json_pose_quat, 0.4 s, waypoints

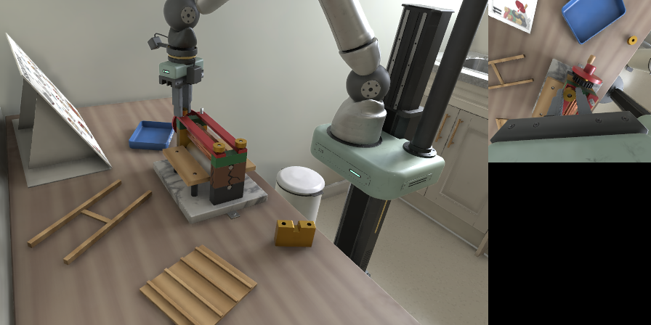R 540 -128 169, 0 0 -100, -86 -50 0, 23. Base. Camera 851 637 506, -48 -72 -50, -86 51 8
{"arm": {"position": [0.540, -0.128, 0.169], "rotation": [0.000, -0.867, 0.498, 0.000], "gripper": 0.023}, "base": [0.000, 0.000, 0.000]}

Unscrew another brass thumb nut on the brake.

{"arm": {"rotation": [0.000, -0.926, 0.377, 0.000], "gripper": 0.035}}
